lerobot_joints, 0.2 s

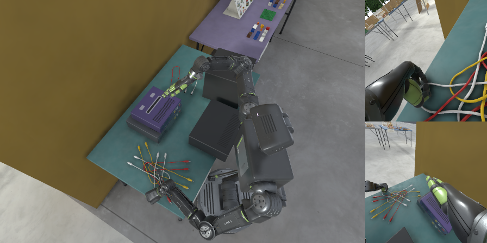R joints 81 95 -53 119 106 -71 37, 381 -336 415, -1 43 -91, 100 -1 -1, 30, tips 56 104 74, 27 144 97, 4 154 101, -18 145 98, -40 122 85. L joints 41 16 -61 74 10 -70 83, 565 82 -5, 3 -15 -99, -91 -42 4, 0, tips 18 -38 106, 19 -50 107, 7 -44 65, -10 -40 58, -21 -40 53. Torso joints 454. Base. Camera 379 384 1391, 0 -51 -86, -100 0 0
{"right_j1.pos": 81.3, "right_j2.pos": 94.8, "right_j3.pos": -53.4, "right_j4.pos": 119.2, "right_j5.pos": 106.2, "right_j6.pos": -70.5, "right_j7.pos": 36.8, "right_grip.pos": 32, "right_thumb_x.pos": 55.9, "right_thumb_y.pos": 103.6, "right_thumb_z.pos": 74.3, "right_index_x.pos": 26.7, "right_index_y.pos": 143.8, "right_index_z.pos": 96.9, "right_middle_x.pos": 4.0, "right_middle_y.pos": 154.3, "right_middle_z.pos": 101.4, "right_ring_x.pos": -17.8, "right_ring_y.pos": 144.6, "right_ring_z.pos": 97.7, "right_little_x.pos": -39.9, "right_little_y.pos": 122.3, "right_little_z.pos": 85.0, "left_j1.pos": 41.1, "left_j2.pos": 15.7, "left_j3.pos": -61.2, "left_j4.pos": 74.1, "left_j5.pos": 9.7, "left_j6.pos": -70.2, "left_j7.pos": 82.5, "left_grip.pos": 0, "left_thumb_x.pos": 17.6, "left_thumb_y.pos": -38.2, "left_thumb_z.pos": 105.8, "left_index_x.pos": 19.4, "left_index_y.pos": -50.4, "left_index_z.pos": 107.2, "left_middle_x.pos": 6.7, "left_middle_y.pos": -43.7, "left_middle_z.pos": 65.4, "left_ring_x.pos": -9.6, "left_ring_y.pos": -40.0, "left_ring_z.pos": 58.2, "left_little_x.pos": -21.4, "left_little_y.pos": -40.4, "left_little_z.pos": 52.8, "t1.pos": 453.6, "forward.pos": 0.0, "left.pos": 0.0, "turn_left.pos": 0.0}

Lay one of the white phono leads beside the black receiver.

{"right_j1.pos": 81.2, "right_j2.pos": 94.8, "right_j3.pos": -53.4, "right_j4.pos": 119.1, "right_j5.pos": 106.2, "right_j6.pos": -70.5, "right_j7.pos": 36.8, "right_grip.pos": 32, "right_thumb_x.pos": 55.9, "right_thumb_y.pos": 103.5, "right_thumb_z.pos": 74.4, "right_index_x.pos": 27.0, "right_index_y.pos": 144.2, "right_index_z.pos": 96.1, "right_middle_x.pos": 4.0, "right_middle_y.pos": 155.3, "right_middle_z.pos": 100.5, "right_ring_x.pos": -17.6, "right_ring_y.pos": 144.2, "right_ring_z.pos": 97.9, "right_little_x.pos": -39.9, "right_little_y.pos": 122.2, "right_little_z.pos": 85.1, "left_j1.pos": 41.1, "left_j2.pos": 15.8, "left_j3.pos": -61.2, "left_j4.pos": 74.4, "left_j5.pos": 9.8, "left_j6.pos": -70.4, "left_j7.pos": 82.5, "left_grip.pos": 0, "left_thumb_x.pos": 20.3, "left_thumb_y.pos": -56.3, "left_thumb_z.pos": 94.3, "left_index_x.pos": 23.2, "left_index_y.pos": -34.2, "left_index_z.pos": 94.8, "left_middle_x.pos": 6.7, "left_middle_y.pos": -44.7, "left_middle_z.pos": 63.5, "left_ring_x.pos": -9.7, "left_ring_y.pos": -40.8, "left_ring_z.pos": 56.7, "left_little_x.pos": -21.3, "left_little_y.pos": -41.1, "left_little_z.pos": 51.4, "t1.pos": 453.5, "forward.pos": -0.2, "left.pos": 0.2, "turn_left.pos": 0.0}
